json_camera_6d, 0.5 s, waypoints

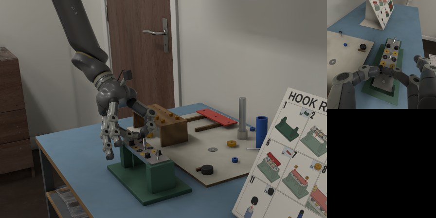R -58 71 1215, 54 77 -34, -74 24 -63, 5, tips 0 -17 158, 30 95 176, 0 12 161, -30 95 176. Base. Camera 540, -5 -95 -31
{"arm": {"position": [-0.058, 0.071, 1.215], "rotation": [0.399, -0.594, -0.699, -0.739, 0.243, -0.629], "gripper": 0.005, "thumb": [0.000, -0.017, 0.158], "index": [0.030, 0.095, 0.176], "middle": [0.000, 0.012, 0.161], "ring": [-0.030, 0.095, 0.176]}, "base": [0.000, 0.000, 0.000]}

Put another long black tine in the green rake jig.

{"arm": {"position": [-0.058, 0.071, 1.215], "rotation": [0.399, -0.594, -0.699, -0.739, 0.243, -0.628], "gripper": 0.014, "thumb": [0.000, -0.022, 0.158], "index": [0.030, 0.095, 0.176], "middle": [0.000, 0.017, 0.161], "ring": [-0.030, 0.095, 0.176]}, "base": [0.000, 0.000, -0.001]}
